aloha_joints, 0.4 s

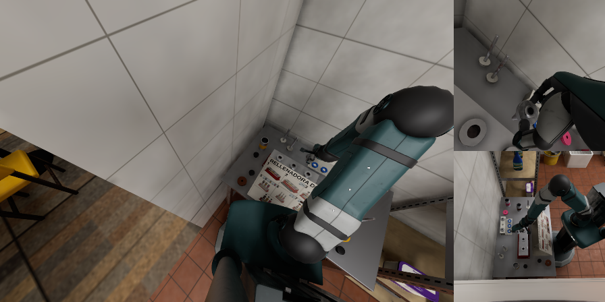R joints 22 37 127 -18 0, 500 -165 185, -5 2 -100, 93 -38 -5, 21, tips 17 22 107, 17 71 108, 6 45 62. Torso joints 755. Base. Camera 5 189 931, 49 12 -86, 24 -97 0
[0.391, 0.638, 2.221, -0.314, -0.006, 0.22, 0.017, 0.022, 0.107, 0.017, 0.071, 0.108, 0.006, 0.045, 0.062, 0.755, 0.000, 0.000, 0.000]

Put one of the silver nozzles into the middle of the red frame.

[0.294, 0.627, 2.340, -0.404, 0.002, 0.06, 0.016, 0.026, 0.105, 0.017, 0.067, 0.106, 0.006, 0.045, 0.062, 0.755, 0.000, 0.000, 0.000]
